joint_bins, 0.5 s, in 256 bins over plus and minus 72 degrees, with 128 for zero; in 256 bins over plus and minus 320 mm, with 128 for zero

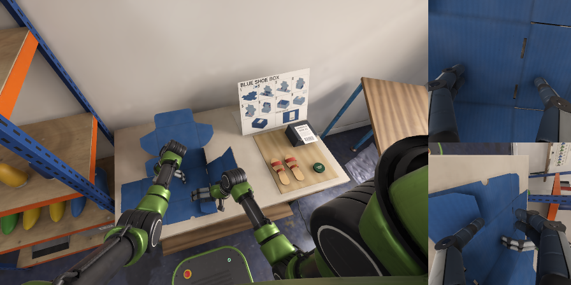R joints -9 -13 98 15 -81 -73, 390 -32 54, 14 82 -56, 9 55 83, 52, tips 0 -35 146, 12 34 147, -12 34 147. L joints -24 24 53 -33 -100 -71, 517 83 17, -15 -1 -99, 3 100 -2, 122, tips 0 71 145, 12 -67 147, -12 -69 145. Torso joints 714. Base. Head -16 56. Camera 96 -20 928, 54 -15 -83, -28 -96 0

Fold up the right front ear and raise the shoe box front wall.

131 123 140 128 122 130 87 128 130 128 128 126 128 128 126 128 128 128 128 128 128 128 240 128 128 128 128 128 128 128 128 128 128 128 128 128 128 128
